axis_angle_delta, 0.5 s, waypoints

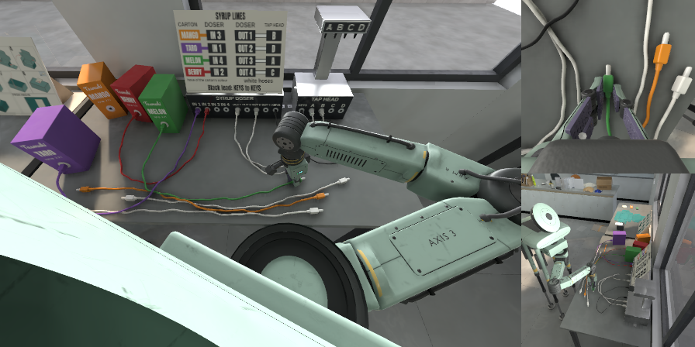R 558 48 23, 15 -16 -98, -72 -69 0, 15. Base. Head 24 57. Camera 220 29 547, 50 22 -84, 41 -91 0

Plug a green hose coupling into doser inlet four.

position: 1.0 2.6 3.3; rotation: 0.04 -0.01 1.00 1.5; gripper: 0.9
base: 0.0 0.0 0.0
head: 0.1 -0.1
